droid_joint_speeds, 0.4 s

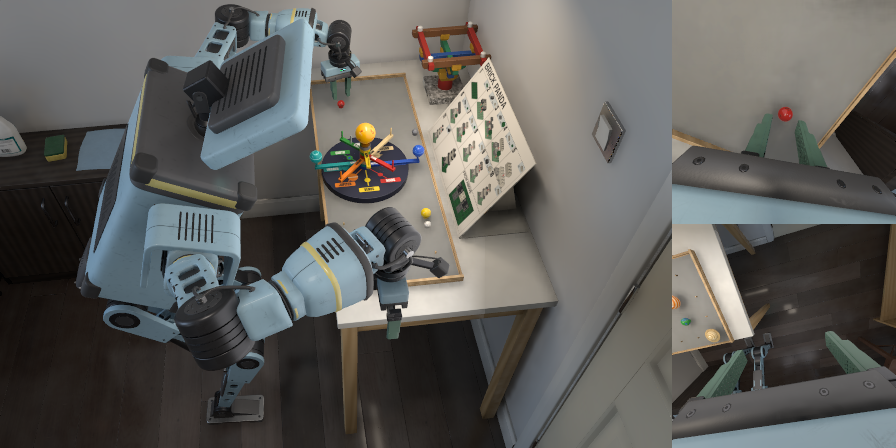R joints 12 124 32 102 123 -91 28, 445 -400 321, 0 0 -100, 0 -100 0, 110. L joints 110 81 -88 92 -92 82 -64, 460 547 61, 0 -1 -100, -97 -26 0, 33. Torso joints 355. Base. Camera 309 -994 1299, 5 63 -77, 99 -11 -3

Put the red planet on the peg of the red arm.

[0.00, 0.00, 0.00, 0.00, 0.00, 0.00, 0.00, 0.00, -0.15, -0.04, -0.05, -0.04, -0.03, -0.20, 0.01, 0.73, 0.000, 0.000, 0.000, 0.000]
